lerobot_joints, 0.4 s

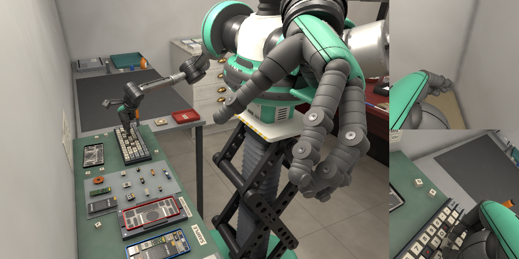R joints 7 48 -22 111 11 -105 103, 392 -381 64, -1 0 -100, 20 -98 -1, 3, tips 16 33 125, 16 59 126, 6 44 64, -10 42 57, -22 41 52. L joints 51 125 -28 131 -112 75 -46, 376 497 500, 73 6 -68, 4 -100 -5, 96, tips 15 12 123, 21 -106 124, 4 -106 125, -13 -107 122, -28 -104 102. Torso joints 382. Base. Camera 504 666 626, -33 -81 -49, -92 38 -2
{"right_j1.pos": 7.1, "right_j2.pos": 48.1, "right_j3.pos": -22.5, "right_j4.pos": 111.3, "right_j5.pos": 11.0, "right_j6.pos": -104.8, "right_j7.pos": 103.0, "right_grip.pos": 3, "right_thumb_x.pos": 15.8, "right_thumb_y.pos": 33.2, "right_thumb_z.pos": 124.9, "right_index_x.pos": 15.6, "right_index_y.pos": 58.7, "right_index_z.pos": 126.1, "right_middle_x.pos": 6.0, "right_middle_y.pos": 44.3, "right_middle_z.pos": 64.0, "right_ring_x.pos": -10.3, "right_ring_y.pos": 42.4, "right_ring_z.pos": 57.1, "right_little_x.pos": -21.6, "right_little_y.pos": 41.2, "right_little_z.pos": 52.2, "left_j1.pos": 50.8, "left_j2.pos": 124.9, "left_j3.pos": -28.1, "left_j4.pos": 131.3, "left_j5.pos": -112.1, "left_j6.pos": 74.6, "left_j7.pos": -46.3, "left_grip.pos": 100, "left_thumb_x.pos": 15.0, "left_thumb_y.pos": 12.0, "left_thumb_z.pos": 123.1, "left_index_x.pos": 21.1, "left_index_y.pos": -105.6, "left_index_z.pos": 124.2, "left_middle_x.pos": 3.9, "left_middle_y.pos": -106.2, "left_middle_z.pos": 125.3, "left_ring_x.pos": -12.6, "left_ring_y.pos": -106.9, "left_ring_z.pos": 121.5, "left_little_x.pos": -28.2, "left_little_y.pos": -104.4, "left_little_z.pos": 102.2, "t1.pos": 381.7, "forward.pos": 0.0, "left.pos": 0.0, "turn_left.pos": 0.0}

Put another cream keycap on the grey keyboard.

{"right_j1.pos": 9.8, "right_j2.pos": 43.8, "right_j3.pos": -22.8, "right_j4.pos": 106.6, "right_j5.pos": 9.7, "right_j6.pos": -111.0, "right_j7.pos": 110.7, "right_grip.pos": 0, "right_thumb_x.pos": 16.4, "right_thumb_y.pos": 41.8, "right_thumb_z.pos": 122.7, "right_index_x.pos": 16.8, "right_index_y.pos": 51.2, "right_index_z.pos": 123.4, "right_middle_x.pos": 6.0, "right_middle_y.pos": 44.3, "right_middle_z.pos": 64.7, "right_ring_x.pos": -10.5, "right_ring_y.pos": 41.8, "right_ring_z.pos": 57.5, "right_little_x.pos": -20.7, "right_little_y.pos": 40.4, "right_little_z.pos": 52.9, "left_j1.pos": 50.8, "left_j2.pos": 125.0, "left_j3.pos": -28.1, "left_j4.pos": 131.3, "left_j5.pos": -112.0, "left_j6.pos": 74.5, "left_j7.pos": -46.3, "left_grip.pos": 100, "left_thumb_x.pos": 15.0, "left_thumb_y.pos": 12.0, "left_thumb_z.pos": 123.1, "left_index_x.pos": 21.1, "left_index_y.pos": -105.6, "left_index_z.pos": 124.2, "left_middle_x.pos": 3.9, "left_middle_y.pos": -106.2, "left_middle_z.pos": 125.3, "left_ring_x.pos": -12.6, "left_ring_y.pos": -106.9, "left_ring_z.pos": 121.5, "left_little_x.pos": -28.2, "left_little_y.pos": -104.4, "left_little_z.pos": 102.2, "t1.pos": 381.5, "forward.pos": 0.0, "left.pos": 0.1, "turn_left.pos": 0.0}
